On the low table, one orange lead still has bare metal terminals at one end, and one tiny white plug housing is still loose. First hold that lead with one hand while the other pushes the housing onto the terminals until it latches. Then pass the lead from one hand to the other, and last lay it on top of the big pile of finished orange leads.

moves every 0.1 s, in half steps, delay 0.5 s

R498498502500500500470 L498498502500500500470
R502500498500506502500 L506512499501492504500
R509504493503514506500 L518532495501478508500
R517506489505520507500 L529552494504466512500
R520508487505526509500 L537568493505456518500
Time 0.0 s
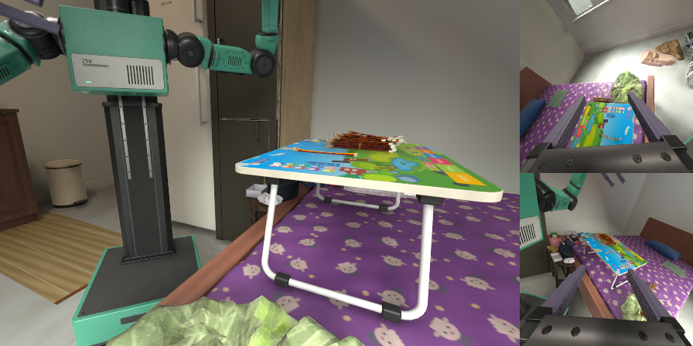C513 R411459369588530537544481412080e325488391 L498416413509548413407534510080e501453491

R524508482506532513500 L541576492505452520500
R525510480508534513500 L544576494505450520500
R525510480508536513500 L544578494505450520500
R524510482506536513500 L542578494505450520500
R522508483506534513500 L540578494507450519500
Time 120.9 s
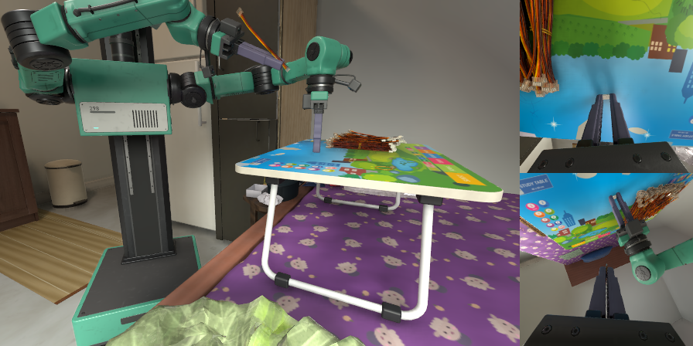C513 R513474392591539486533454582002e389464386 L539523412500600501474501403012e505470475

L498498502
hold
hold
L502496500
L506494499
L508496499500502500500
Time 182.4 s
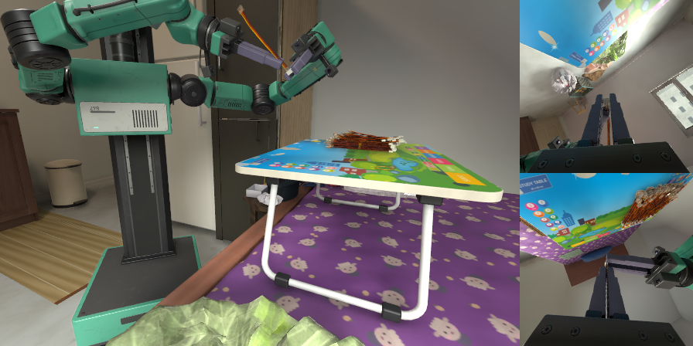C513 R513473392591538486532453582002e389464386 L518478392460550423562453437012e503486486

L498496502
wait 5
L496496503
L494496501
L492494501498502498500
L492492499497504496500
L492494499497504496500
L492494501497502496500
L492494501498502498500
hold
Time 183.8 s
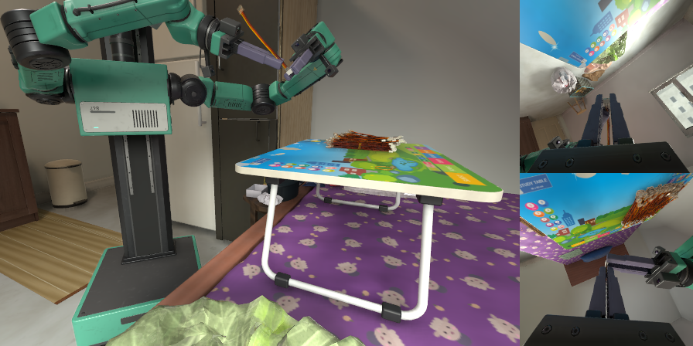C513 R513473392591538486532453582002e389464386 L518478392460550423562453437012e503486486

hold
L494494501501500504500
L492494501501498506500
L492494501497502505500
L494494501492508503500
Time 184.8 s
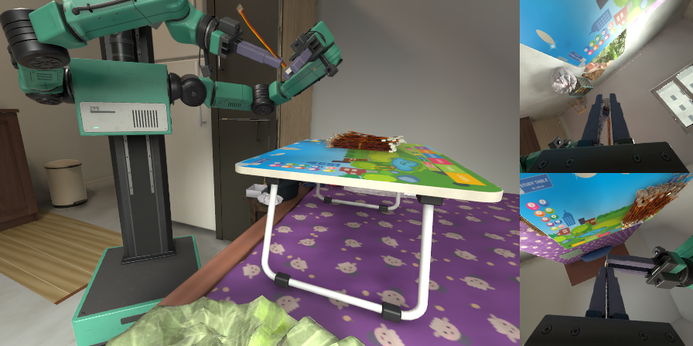C513 R512473392591538486532454582002e388464386 L517477392459549423561452437012e503486486

L494494503506494497500
L492494503507494503500
L492496501505494507500
L492496501497502508500
L494494501493508505500
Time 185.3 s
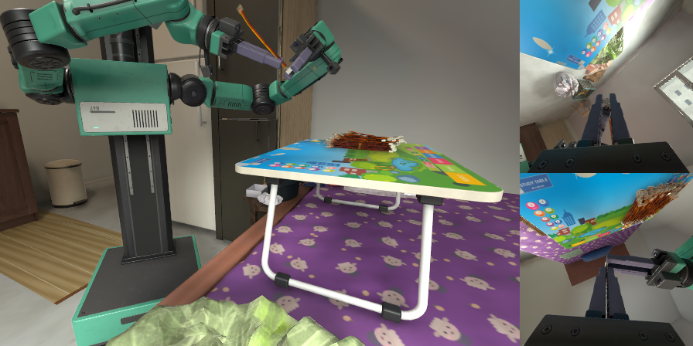C513 R513473392591538485532454582002e388464386 L518477392461551423555446436012e503486485

L494494501494506503500
hold
hold
L492494501496500501500
L492494501494498499500
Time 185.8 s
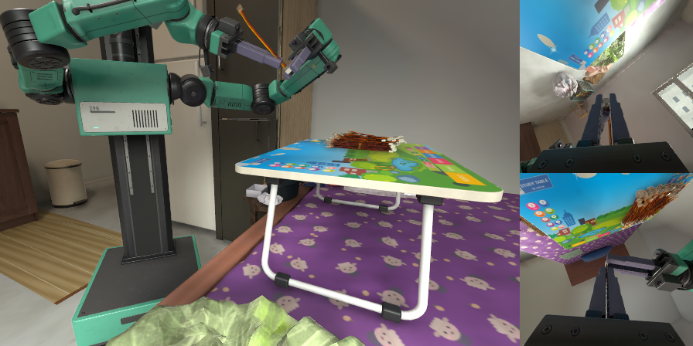C513 R512473392591538486533454582002e388464386 L517477392462552423559450437012e503485486

L494494501494496499500
L492494501494496501500
hold
hold
hold
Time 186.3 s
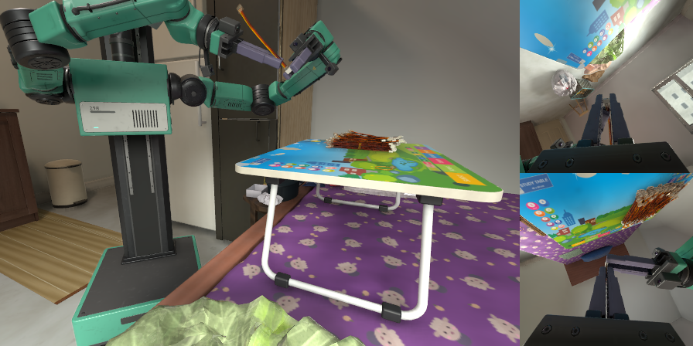C513 R512473392591538486532454582002e388464386 L517477392462550422559448438012e503486486

L494494501502506502500
L492494501506510501500
L492494501506510501500
L492494503506508501500
L494494503504506501500
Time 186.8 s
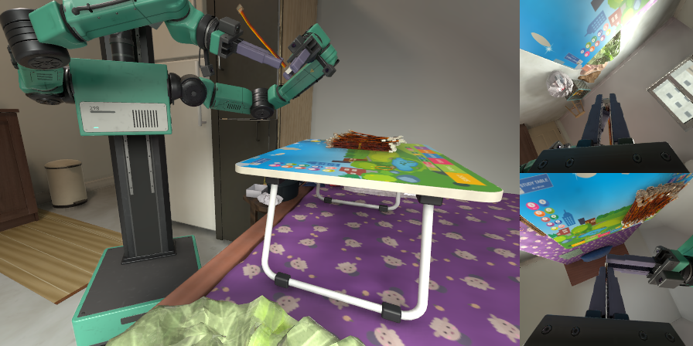C513 R512473392591538486532454582002e388464386 L517477392464548420561447441012e502489486

L494494501504506501500
hold
L492494501
hold
hold
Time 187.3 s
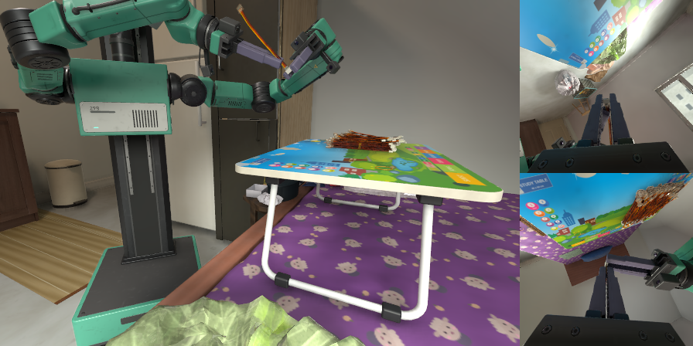C513 R513473392591538486532453582002e388464386 L517477392459552426557451434012e503483485

L492494503497494505500
L492494503493488509500
L492494501491496509500
L494494501489506506500
L494494499490510497500
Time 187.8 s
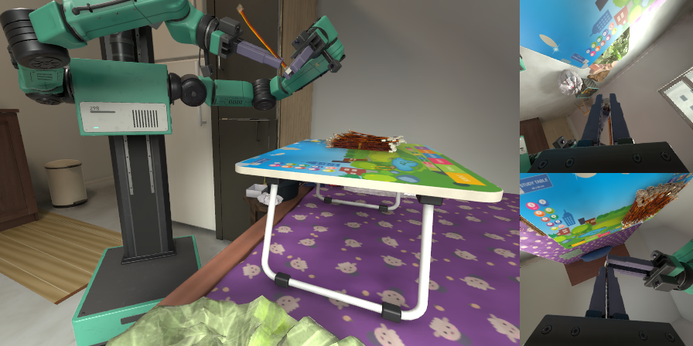C513 R513473392591538486533454582002e388464386 L517477392458554427556452432012e503482484

L494494499493510491500
L492494501498506486500
L492494503502500486500
L492494503505496491500
L494494503508492497500
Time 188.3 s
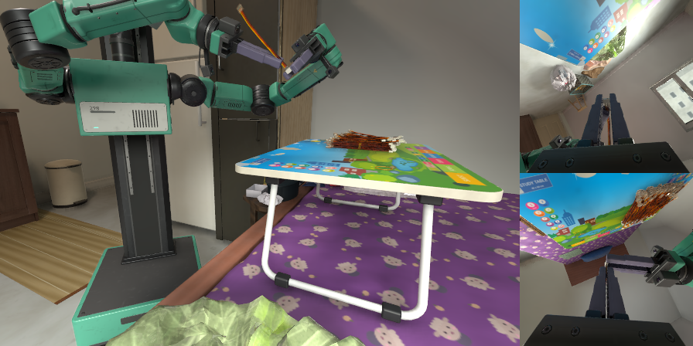C513 R513473392591538486532454582002e388464386 L517477392457547422560451437012e503486485

L494494501507492503500
L492494501503494510500
L492494501497502508500
L494494501493508505500
L494494501492506503500
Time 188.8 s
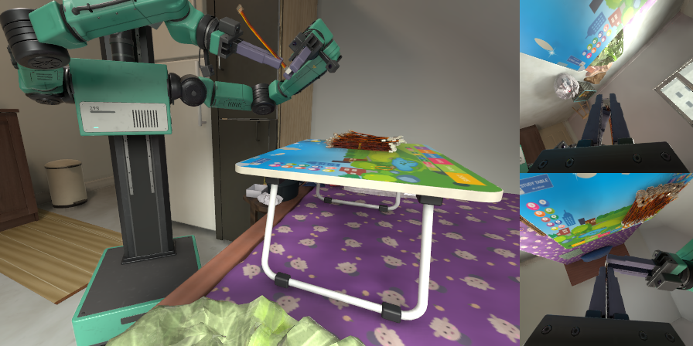C513 R512473392591538486532454582002e388464386 L517477392463553424555446436012e503486485

hold
hold
L492494501503498508500
L490494501506494515500
L492494501498500512500
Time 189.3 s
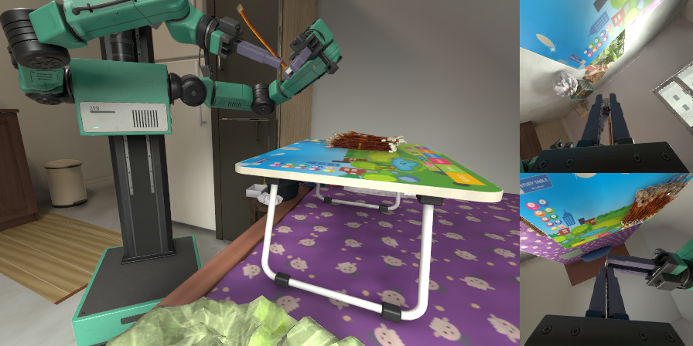C513 R513473392591538486532454582002e388464386 L517477392461550423559449437012e503486485

L492494501489510506500
L494494501486514500500
L494494501489512492500
L492492501494508485500
L492492501497504482500
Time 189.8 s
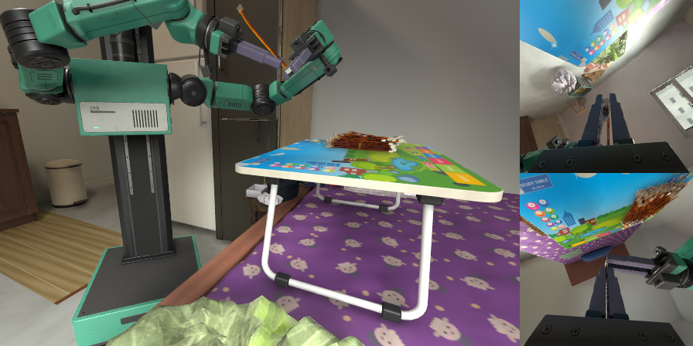C513 R512473392591538486533454582002e388464386 L517477392460550423563454438012e503486485

L492492501504498483500
L494494503508494487500
L492494503509490495500
L492494503508488503500
L492494503508492511500
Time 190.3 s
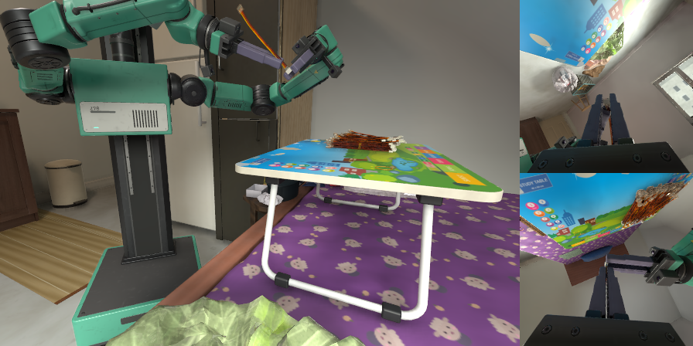C513 R513473392591538486532454582002e388464386 L517477392457547423555446436012e503486485

L492494501504496516500
L492496501496504511500
L492494501489512506500
L494494501490510501500
hold
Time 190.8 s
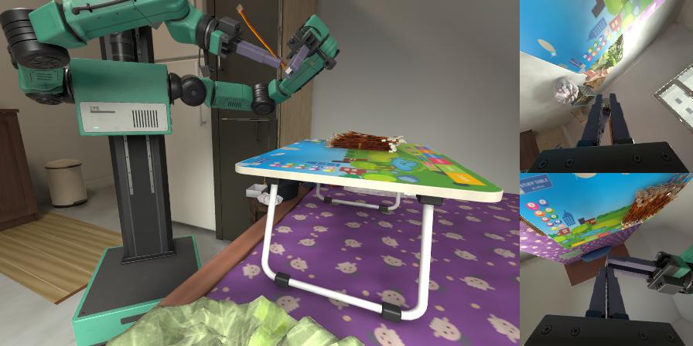C513 R512473392591538486532454582002e388464386 L517477392467556424558448437012e503486485

L492494501
hold
hold
L494496501
L496498503
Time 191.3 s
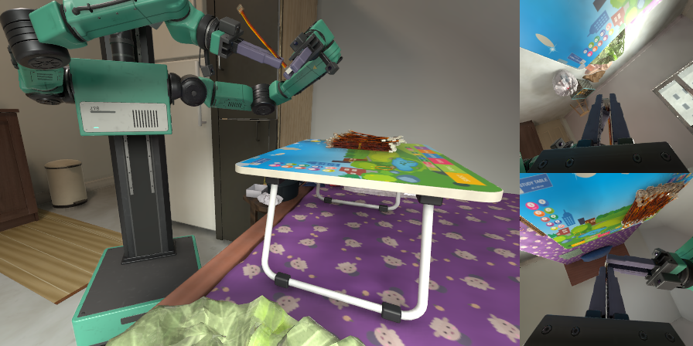C513 R513473392591538486532454582002e388464386 L517477392461551423558449437012e503486485

L498498502
L498498502
L499498504
hold
L499496504
hold
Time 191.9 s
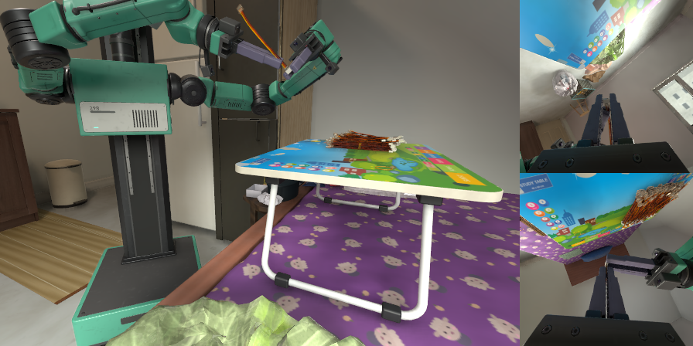C513 R513473392591538486532454582002e389464386 L517477392461550423558449437012e503486485

hold
hold
hold
L496494503
L494492503
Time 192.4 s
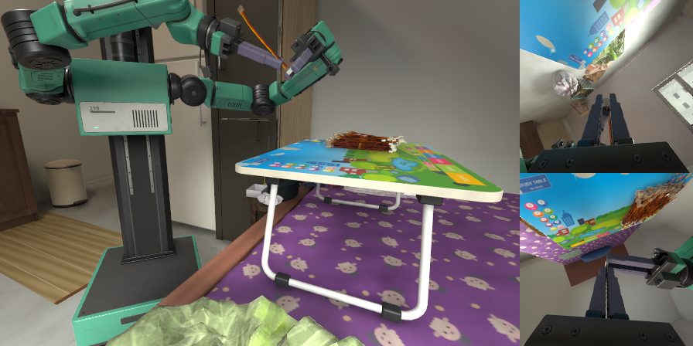C513 R513473392591538486532453582002e389464386 L518478392460550423558449437012e503486485

L492492503
L492492501
L492492501
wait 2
L494496503
L496498501
L496500499
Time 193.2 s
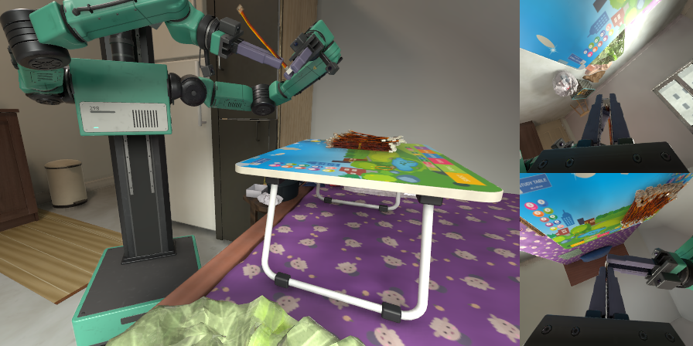C513 R513473392591538486532453582002e388464386 L518477392461551423558449437012e503486485

L496500499
L495500497
L493500497
L494500499
L494500499
hold
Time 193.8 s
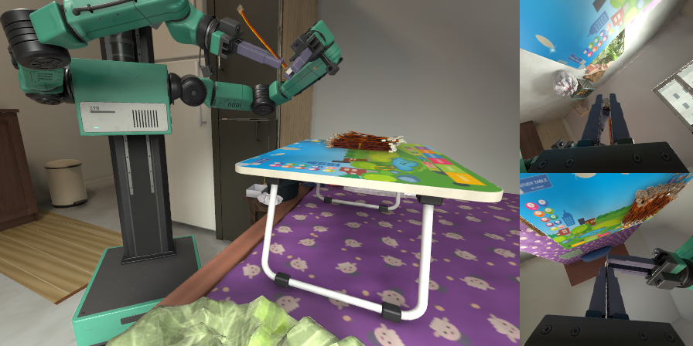C513 R513473392591538486532454582002e389464386 L518478392461550423558449437012e503486485

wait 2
L494498499
L492496499
L490494501
L490494501
hold
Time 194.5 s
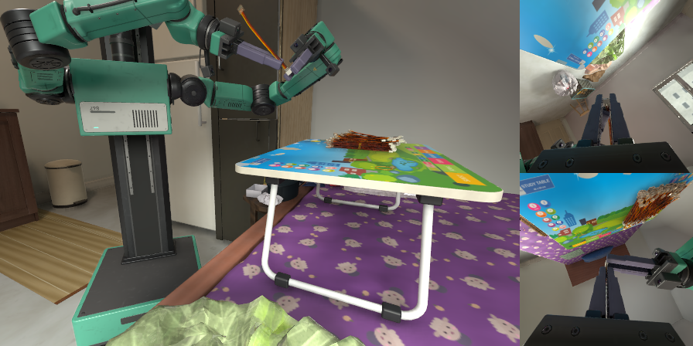C513 R513474391591539485533454582002e389464386 L518478391461550423558449437012e503486485

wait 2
L494496501
L496496503
L497496505
hold
L494494503501500504500
L492492501501498506500
L490492501501498504500
